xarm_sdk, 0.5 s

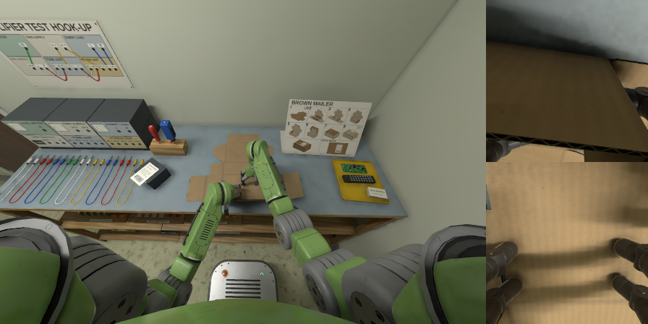R 527 -47 18, 2 1 -100, -5 100 1, 83, tips 19 -50 147, 18 49 147, -18 50 146, -18 -51 147. L 456 88 29, 46 0 -89, -13 99 -7, 50, tips 19 34 131, 18 -32 130, -18 -32 130, -18 31 131. Base. Camera 98 2 778, 58 1 -81, 2 -100 0
right.set_servo_cartesian([526.7, -47.4, 17.5, 179.5, 1.1, -177.3])
right.set_gripper_position(558)
right.move_thumb(18.5, -49.8, 147.0)
right.move_index(18.4, 49.0, 146.8)
right.move_middle(-18.4, 50.0, 146.4)
right.move_ring(-18.4, -50.8, 146.6)
left.set_servo_cartesian([455.9, 87.5, 29.5, -175.7, 26.9, -170.4])
left.set_gripper_position(335)
left.move_thumb(18.7, 34.0, 130.7)
left.move_index(18.4, -31.7, 130.3)
left.move_middle(-18.4, -31.9, 130.4)
left.move_ring(-18.4, 30.7, 130.8)
base.move(0.0, 0.0, 0.0)

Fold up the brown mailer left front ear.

right.set_servo_cartesian([525.4, -48.8, 2.9, 179.7, 0.8, -177.3])
right.set_gripper_position(580)
right.move_thumb(18.4, -49.0, 146.8)
right.move_index(18.4, 54.0, 147.8)
right.move_middle(-18.4, 49.6, 146.5)
right.move_ring(-18.4, -45.9, 147.7)
left.set_servo_cartesian([444.4, 40.3, 25.9, -172.6, 26.6, -174.4])
left.set_gripper_position(315)
left.move_thumb(17.7, 31.0, 130.7)
left.move_index(18.4, -32.7, 130.6)
left.move_middle(-18.4, -32.7, 130.4)
left.move_ring(-18.4, 31.7, 130.8)
